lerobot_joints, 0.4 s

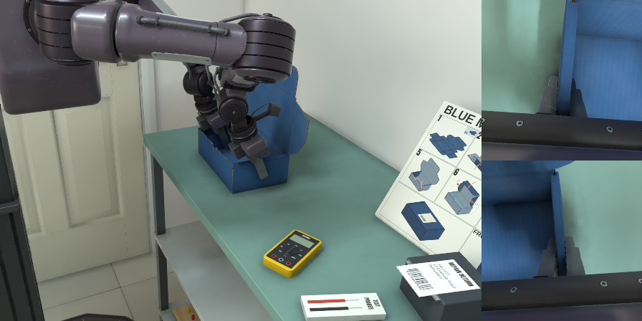R joints 87 33 -114 105 -58 -32 160, 494 -116 897, 41 -2 -91, -3 -100 0, 9. L joints 86 32 -118 101 -51 -29 152, 504 118 870, 39 -1 -92, -3 -100 0, 9. Torso joints 801. Base. Camera -37 -1012 1470, 41 78 -46, 89 -45 4
{"right_j1.pos": 87.1, "right_j2.pos": 32.5, "right_j3.pos": -114.3, "right_j4.pos": 105.2, "right_j5.pos": -57.9, "right_j6.pos": -32.0, "right_j7.pos": 160.5, "right_grip.pos": 8, "left_j1.pos": 86.0, "left_j2.pos": 32.1, "left_j3.pos": -117.6, "left_j4.pos": 100.8, "left_j5.pos": -50.6, "left_j6.pos": -29.4, "left_j7.pos": 152.0, "left_grip.pos": 9, "t1.pos": 801.2, "forward.pos": 0.0, "left.pos": 0.0, "turn_left.pos": 0.0}

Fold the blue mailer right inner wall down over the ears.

{"right_j1.pos": 85.8, "right_j2.pos": 31.7, "right_j3.pos": -114.9, "right_j4.pos": 103.0, "right_j5.pos": -56.1, "right_j6.pos": -32.1, "right_j7.pos": 159.0, "right_grip.pos": 0, "left_j1.pos": 85.3, "left_j2.pos": 32.0, "left_j3.pos": -118.4, "left_j4.pos": 100.6, "left_j5.pos": -48.9, "left_j6.pos": -30.9, "left_j7.pos": 151.2, "left_grip.pos": 7, "t1.pos": 799.7, "forward.pos": 0.0, "left.pos": 0.0, "turn_left.pos": 0.0}
